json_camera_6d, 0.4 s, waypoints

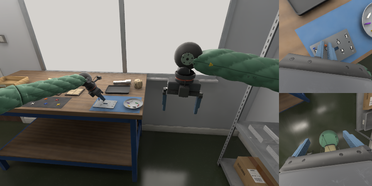R 159 62 560, 0 88 47, 98 9 -17, 110. L -267 40 1024, 36 60 71, 69 34 -64, 13. Camera 550, 0 -88 -47
{"right": {"position": [0.159, 0.062, 0.560], "rotation": [0.187, -0.463, 0.867, 0.982, 0.087, -0.165], "gripper": 0.110}, "left": {"position": [-0.267, 0.040, 1.024], "rotation": [0.626, -0.721, 0.296, 0.693, 0.340, -0.636], "gripper": 0.013}}

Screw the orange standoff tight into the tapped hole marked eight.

{"right": {"position": [0.158, 0.062, 0.559], "rotation": [0.188, -0.464, 0.866, 0.982, 0.088, -0.166], "gripper": 0.110}, "left": {"position": [-0.266, 0.042, 1.022], "rotation": [0.196, -0.840, 0.506, 0.974, 0.109, -0.197], "gripper": 0.013}}
